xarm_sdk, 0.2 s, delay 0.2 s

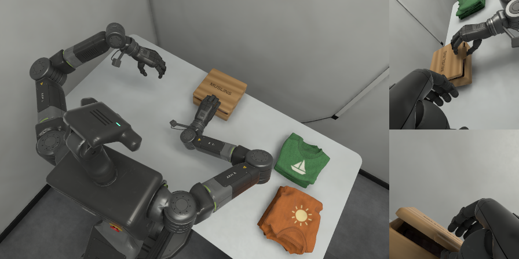R 560 -100 97, 78 -3 -62, 62 -2 79, 29, tips 15 25 125, 21 68 125, 4 69 125, -12 69 122, -27 70 110. L 512 158 222, 0 -1 -100, -34 94 -1, 50, tips 15 -15 124, 21 -79 125, 4 -79 125, -13 -79 122, -27 -82 109. Base. Camera 23 -295 1072, 36 19 -91, 44 -90 -1
right.set_servo_cartesian([559.9, -99.7, 96.7, 128.3, 0.3, 87.7])
right.set_gripper_position(255)
right.move_thumb(15.1, 24.7, 124.8)
right.move_index(21.2, 68.4, 125.4)
right.move_middle(4.0, 68.6, 125.0)
right.move_ring(-12.4, 69.4, 121.6)
right.move_little(-27.1, 70.5, 109.5)
left.set_servo_cartesian([511.9, 158.0, 222.4, -179.7, -0.1, -159.9])
left.set_gripper_position(439)
left.move_thumb(14.9, -14.5, 124.1)
left.move_index(21.4, -79.0, 125.2)
left.move_middle(3.7, -79.3, 125.2)
left.move_ring(-13.0, -79.2, 121.7)
left.move_little(-27.1, -82.3, 109.3)
base.move(0.0, 0.0, 0.0)

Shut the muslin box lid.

right.set_servo_cartesian([558.5, -99.8, 89.9, 128.3, 0.3, 87.7])
right.set_gripper_position(249)
right.move_thumb(14.9, 25.1, 124.8)
right.move_little(-27.1, 70.7, 109.6)
left.set_servo_cartesian([511.9, 157.9, 222.4, -179.6, -0.1, -159.9])
left.set_gripper_position(442)
left.move_thumb(14.9, -15.1, 124.1)
left.move_index(21.4, -79.2, 125.3)
left.move_middle(3.7, -79.4, 125.2)
left.move_ring(-13.0, -79.4, 121.7)
left.move_little(-27.0, -82.3, 109.4)
base.move(0.0, 0.2, 0.0)
